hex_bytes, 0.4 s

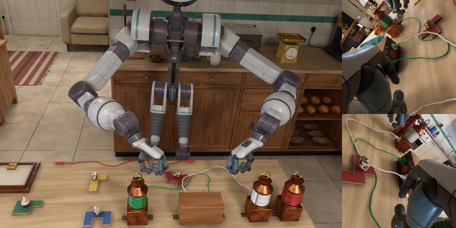R -31 939 1063, 1 96 -26, 94 -10 -32, 6, tips 24 39 133, 27 77 135, 8 54 93. L 350 940 1093, 3 97 -26, 89 10 45, 6, tips 24 -39 134, 27 -77 135, 9 -54 93. Base. Camera 1035, 3 51 86, 100 -5 0

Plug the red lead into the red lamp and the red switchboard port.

7C23437818896D5AAEF38800800800800800800800800800A6772377A7976F3531F39800800800800800800800800800800800800
